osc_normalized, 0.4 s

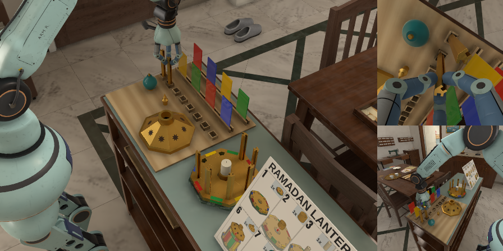R 535 132 131, -1 0 -100, 100 1 -1, 10, tips 0 -13 146, 11 6 147, -13 7 146. Base. Camera 29 -915 1052, 33 59 -74, 87 -50 -1

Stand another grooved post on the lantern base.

[0.000, 0.000, 0.048, 0.000, 0.000, 0.000, 1.00, 0.000, 0.000, 0.000, 0.000, 0.000, 0.000, 0.000, 0.000, 0.000, 0.000, 0.000, 0.000]
